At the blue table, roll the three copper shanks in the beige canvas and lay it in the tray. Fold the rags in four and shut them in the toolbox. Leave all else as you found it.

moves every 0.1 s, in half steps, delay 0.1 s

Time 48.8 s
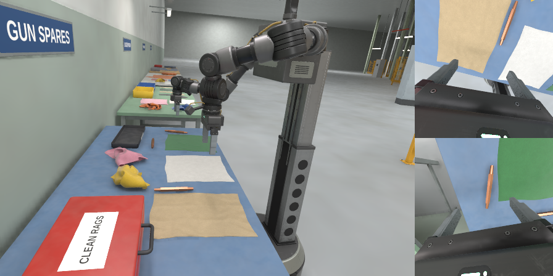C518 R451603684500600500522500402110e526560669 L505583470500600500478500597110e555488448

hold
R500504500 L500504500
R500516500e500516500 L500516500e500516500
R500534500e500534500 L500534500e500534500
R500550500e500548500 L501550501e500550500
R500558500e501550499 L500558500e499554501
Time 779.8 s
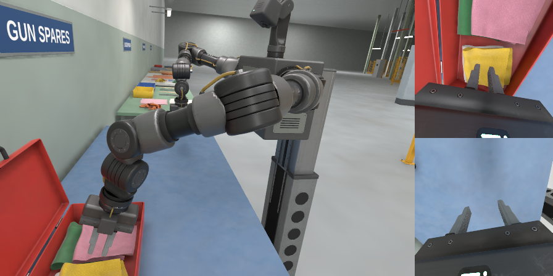C518 R469597568500600500599500516061e470502622 L441608369466594494592535517026e518517359

L480426503496500518503
L482440505497500514500
L486458506499500510500
L492478503500500506500
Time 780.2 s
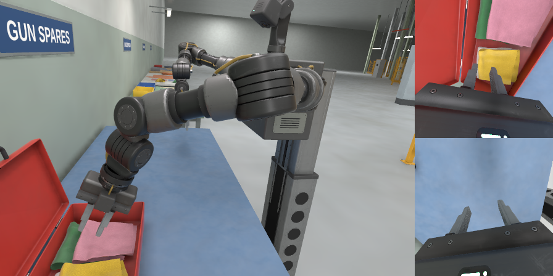C518 R469597568500600500599500516061e470502622 L438597370458590493589543516029e521512357

hold
hold
hold
L493484502499500507500
L482466502497500514500
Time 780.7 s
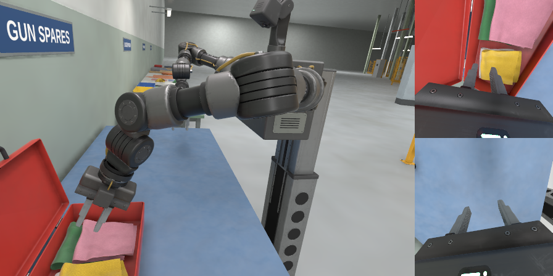C518 R469597568500600500599500516061e470502622 L438597370457590493588544516029e522511357

L469444504495500523500
L463432504494500527500
L458428504494498530500
L455430504495500531500e510488496
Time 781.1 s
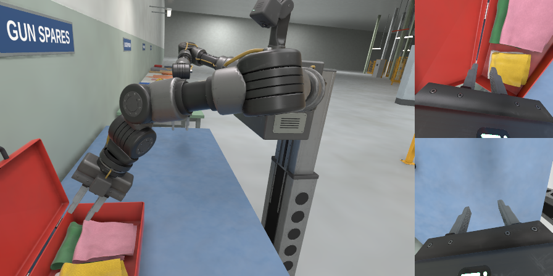C518 R469597568500600500599500516061e470502622 L431584371442580489579559515029e526509355

L449432504494500533500
L451434503494500533500
L448438503494500533500
L446440501494500533500
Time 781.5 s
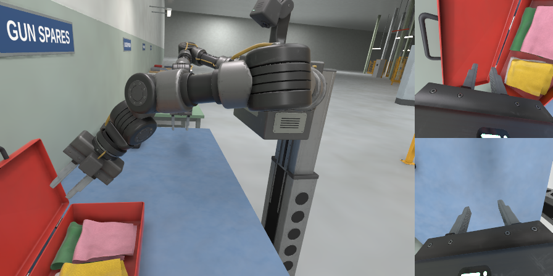C518 R469597568500600500599500516061e470502622 L422573371428568487566574512029e527508355

L442442500494500533500
L439444500494500533500
L436446500494500533500e485510507
L438448501494500533500e476510510
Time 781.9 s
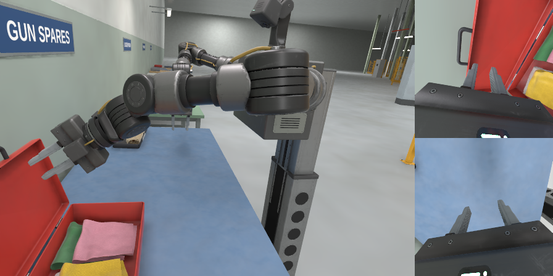C518 R469597568500600500599500516061e470502622 L409560371413547484547588508029e525510355

L448460500495500526500e479510510
L463472501496500518500e483506509
L480484500497500511500e490506504
hold
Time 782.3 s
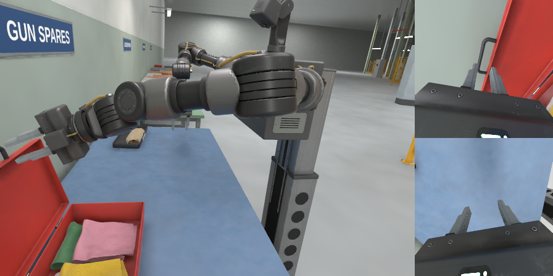C518 R469598568500600500599500516061e470502622 L401554372408535483535594506029e521512357

hold
L501500499
hold
L496502499
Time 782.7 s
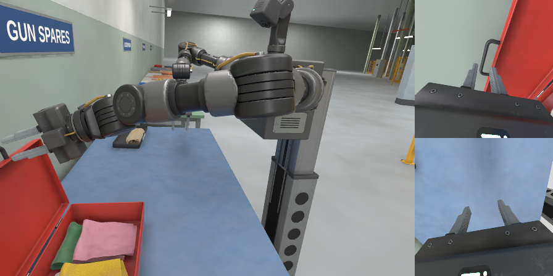C518 R469597568500600500599500516061e470502622 L401554371408534482534594506029e521512357

L490504499
L480506498
L474508495
L469510492500500500497
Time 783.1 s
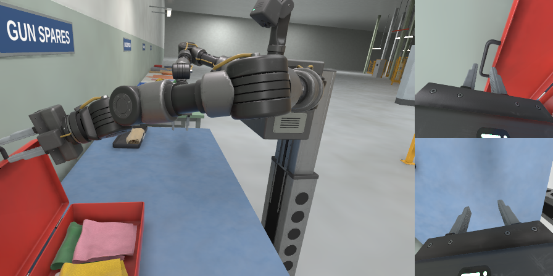C518 R469597568500600500599500516061e470502622 L397555371408534482534594506029e519513359

L467512494
L467512494
L467510496503500500500
L472510495
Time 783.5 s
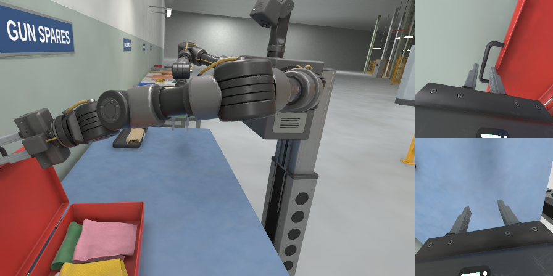C518 R469597568500600500599500516061e470502622 L391557369408534483534594506026e514515362

L477508495
L487506496
hold
L500500500
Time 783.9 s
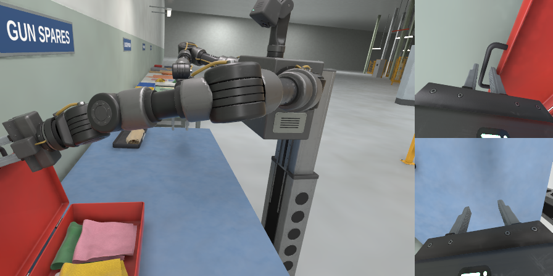C518 R469597568500600500599500516061e470502622 L388559369408534483534594507026e511516364

hold
hold
L500500500500500500475
hold
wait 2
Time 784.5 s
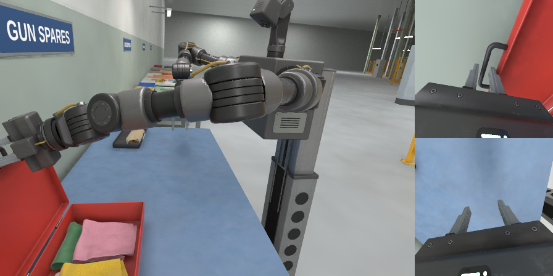C518 R469597568500600500599500516061e470502622 L388558369408534483534594507010e511516364

hold
hold
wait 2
L513498504501498499500
L527494506503498497500
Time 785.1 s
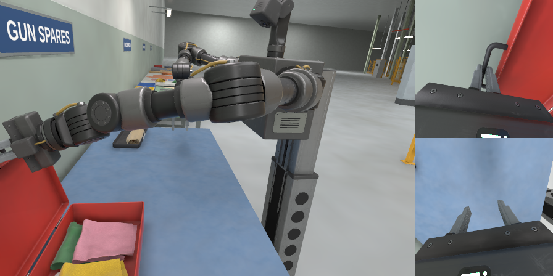C518 R469597568500600500599500516061e470502622 L388558369408534483534594506010e511516364

L544492509504500493500e529474481
L554492513504500490500e533470479
L561494514505500489500
L561496514505500489500
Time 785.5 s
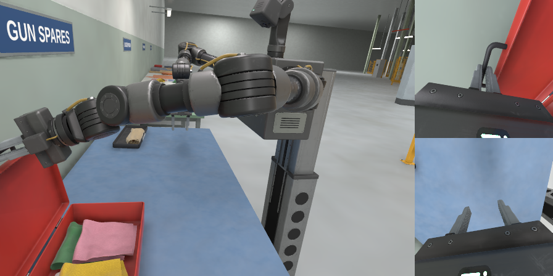C518 R469597568500600500599500516061e470502622 L398556370410539482538592506010e518511360

L561500514507502487500
L560504516507502487500
L560508516507500487500
L560510516507500487500
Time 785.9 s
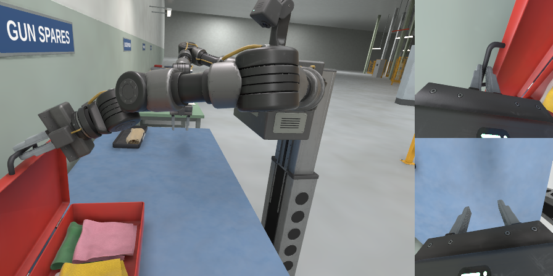C518 R469597568500600500599500516061e470502622 L410555373413545483545589508010e525509355

L560514516507500487500
L560516516507502487500e534492485
L558520517507502487500e531490488
L558522517507500487500
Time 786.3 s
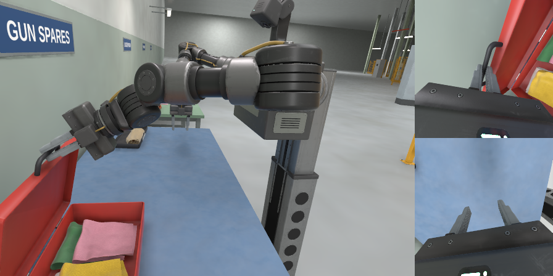C518 R469597568500600500599500516061e470502622 L422557375416552483551585509010e532507352

L557526519507500487500
L554528519507500487500
L553530517507500487500
L551532519505500489500
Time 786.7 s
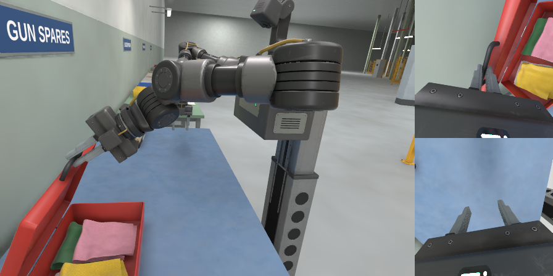C518 R469597568500600500599500516061e470502622 L433562377421558484558581510010e537507350

L550534517507502490500
L547534517508502489500
L537530516507502490500
L524522515504500493500e507496498
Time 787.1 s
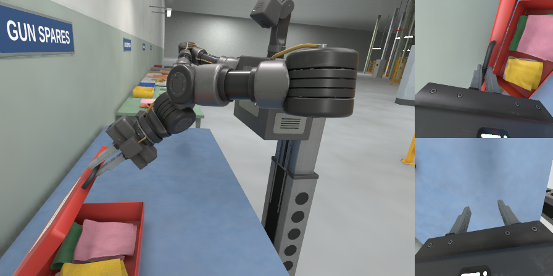C518 R469597568500600500599500516061e470502622 L442567378424563485562577511010e541508349

L510514513504500496500
hold
L496502510
hold
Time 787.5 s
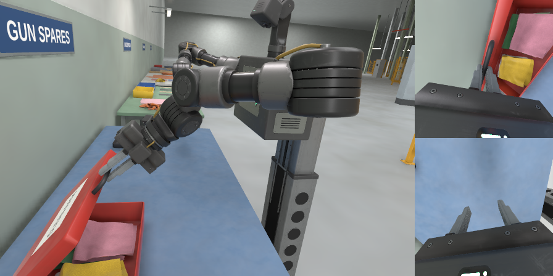C518 R469597568500600500599500516061e470502622 L445569379426565485564576512010e542508349

hold
L503508511504500498500
L513518515504502496500
L523530519507502493500
L529538522507502490500
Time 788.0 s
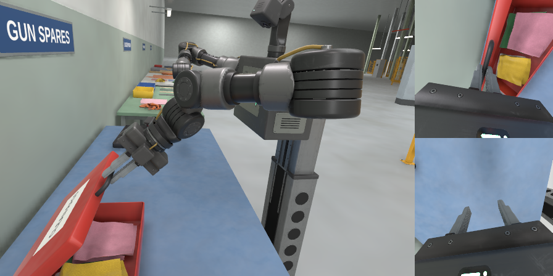C518 R469597568500600500599500516061e470502622 L449573380428568486567574512010e543509348

L530544523507502490500
L530544523507502490500
L529546522507502490500
L526548519507502490500
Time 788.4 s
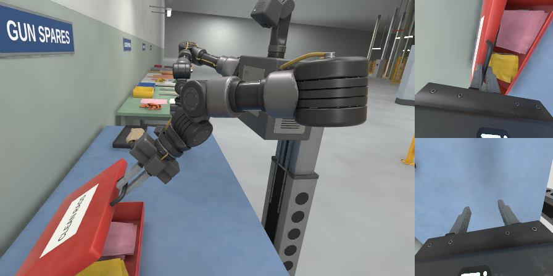C518 R469597568500600500599500516061e470502622 L456580381432572487571569513010e544511347

L524548518504502490500
L523550516504500490500
L520550517504500490500
L520552517504502490500e496512502
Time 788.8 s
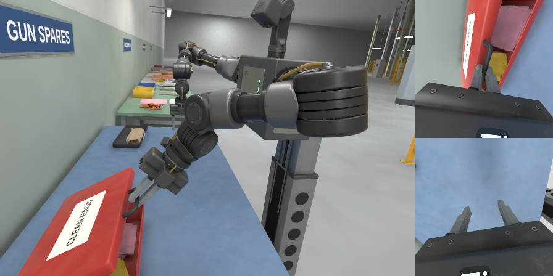C518 R469597568500600500599500516061e470502622 L462591383438577488576563515010e544514347

L516552515504502490500
L514552514504502490500
L512552514504502490500
L510554513504502490500
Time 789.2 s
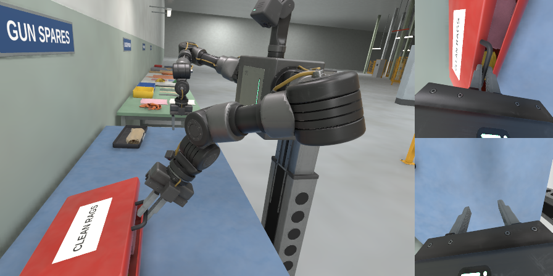C518 R469597568500600500599500516061e470502622 L466600384443581490580558515010e543517347

L507554513504502490500
L505552513503500491500
L503542511503500494500
L500530511503502494500
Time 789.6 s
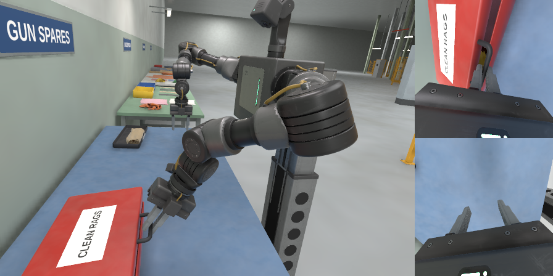C518 R469597568500600500599500516061e470502622 L468610385447585491583553516010e541522348

L496514510
hold
hold
hold
L495498509
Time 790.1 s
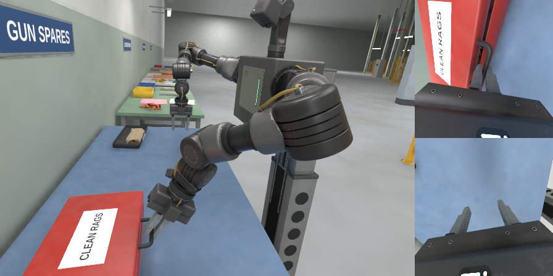C518 R469597568500600500599500516061e470502622 L469613385449586491584552516010e540522348

L495502509
L494504506e493494502
L494506506500502500500e490496502
L496504504
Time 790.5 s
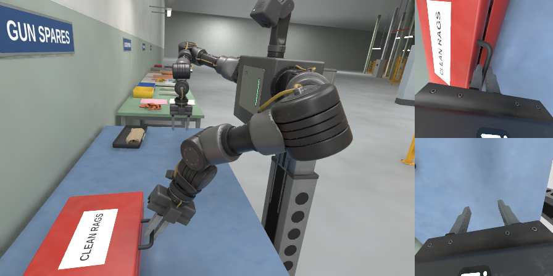C518 R469597568500600500599500516061e470502622 L469614385449586492584552516010e539522348

L496506504500502497500
L494506503
L496508502
L496506502
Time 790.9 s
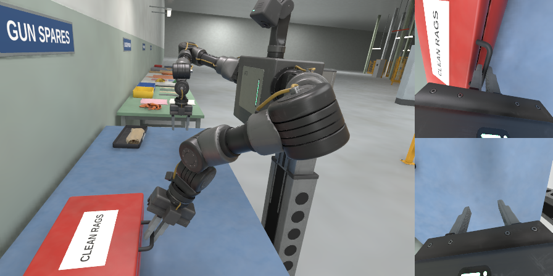C518 R469597568500600500599500516061e470502622 L469616385450586492585550516010e539523349

L494506500499500499500
L496506499
L496506499
L496506499
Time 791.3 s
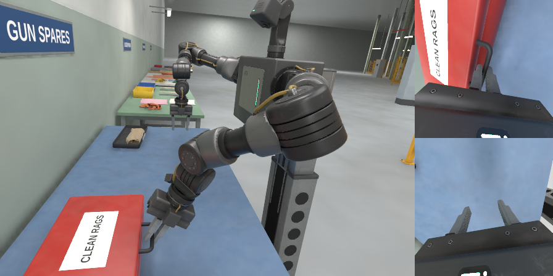C518 R469597568500600500599500516061e470502622 L469617385451587492585550517010e538523349

hold
hold
L497500500
hold
hold
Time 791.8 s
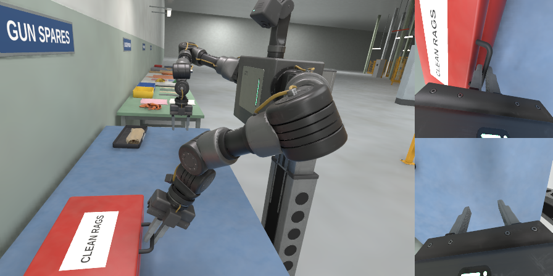C518 R469598568500600500599500516061e470502622 L469617385451587492585550517010e538523349

hold
hold
hold
L496500499500502500511
hold
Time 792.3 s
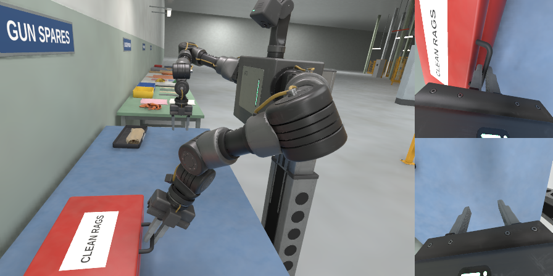C518 R469597568500600500599500516061e470502622 L469617385451587492585550516010e538523349

hold
hold
hold
hold
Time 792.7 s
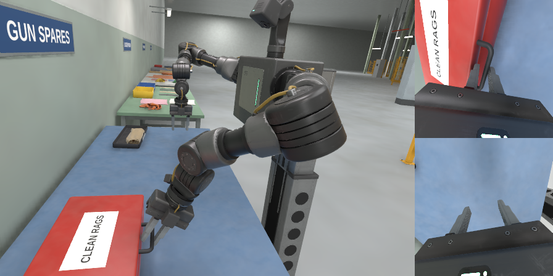C518 R469597568500600500599500516061e470502622 L468617385451587492585550516021e538523349

hold
hold
hold
R500500500500500500503 L510488501
R500500500500500500510 L520472505499498499516
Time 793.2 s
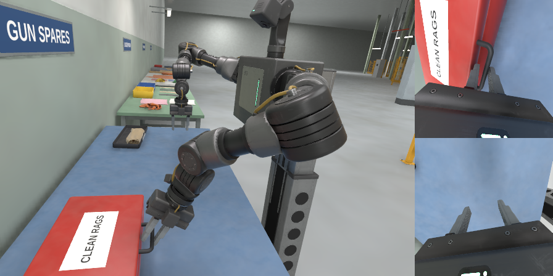C518 R469597568500600500599500516061e470502622 L468617385451587492585550516021e539523349

L529448514500498494500
R501500501500500500505 L529438522501498487529
L525446535502498483500
R500500500500500500505 L519462549502498483515
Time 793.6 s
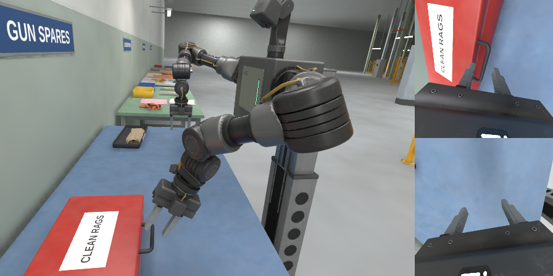C518 R469597568500600500599500516076e470502622 L474607388455589492587545517050e538516349

L514476563502498483500e426458534
R500500500500500500506 L510484576502500483512
L508488585502500483500
R499500501500500500505 L508488590501500484510
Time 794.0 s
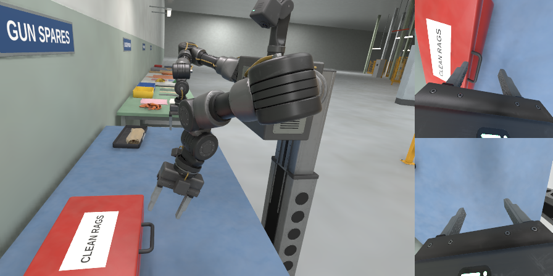C518 R469597568500600500599500516087e470502622 L477602402467594494592534518074e522509357

L508486590503500486500
R500500500500500500505 L509486586503500486508
L512484580504498487500e428466572
R501500499500500500505 L513482579503500489508
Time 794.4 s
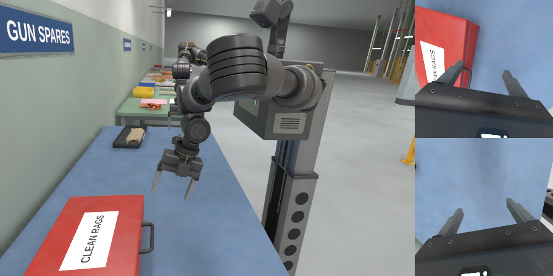C518 R469598568500600501599500516097e470502622 L478600419475597495595525519091e506504371

L514480577501500490500
R500500500500500500506 L514480577501500490507
L514478577503500489500
L516478576503500489504
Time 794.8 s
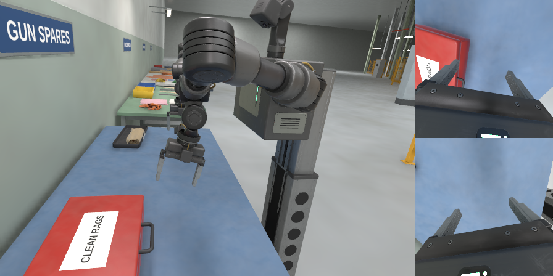C518 R469598568500600501599500516108e469502622 L481596434482598496596519520107e495498385

L513482562503500491500
L511488544
L506494522500500497500
hold
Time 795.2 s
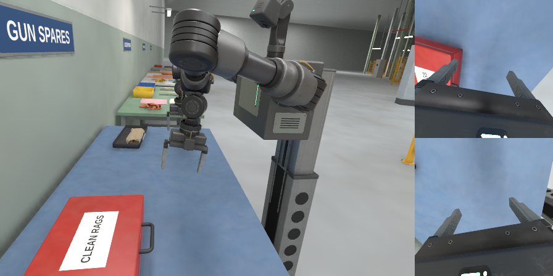C518 R469598568500600501599500516108e469502622 L483593444486599496597515520110e490495394

hold
hold
hold
hold
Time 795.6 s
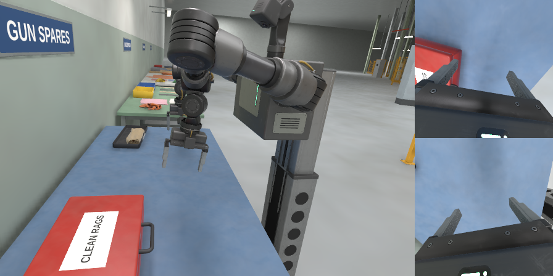C518 R469598568500600501599500516108e469502622 L483593444486599496597514520110e490495394

hold
hold
hold
hold
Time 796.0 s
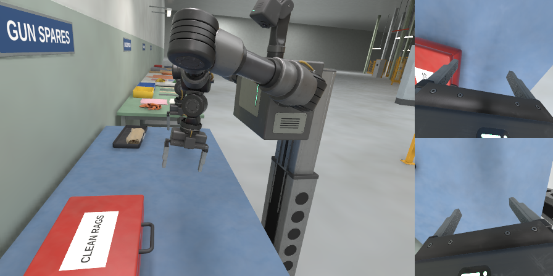C518 R469598568500600501599500516108e469502622 L483593444486599496597514520110e490495394

hold
hold
hold
hold
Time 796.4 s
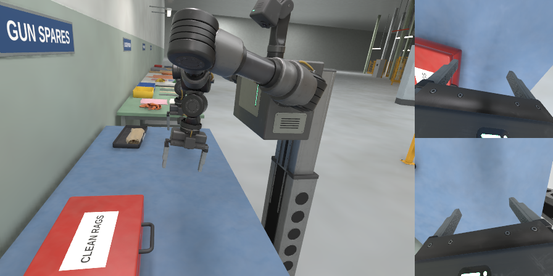C518 R469598568500600501599500516108e469502622 L483593444486599496597514520110e490495394

done
